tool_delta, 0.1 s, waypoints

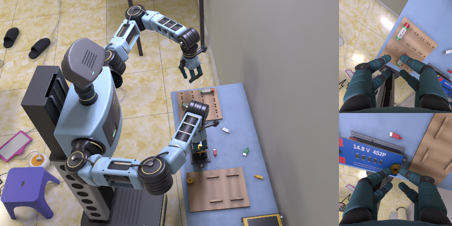R -14 1298 807, -7 100 -3, 38 0 -93, 13, tips 19 -15 131, 19 15 131, -19 14 131, -19 -14 131. L -18 1260 1146, 0 100 -1, 62 -1 -79, 17, tips 19 17 131, 19 -17 131, -19 -17 130, -19 17 131. Base. Camera 1411, -7 80 60, 100 9 0

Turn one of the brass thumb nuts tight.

R506514500492500396501t500500500i500501500m500500500r500500500 L500500500500499500499t500500500i500499500m500501500r500499500 B500500500
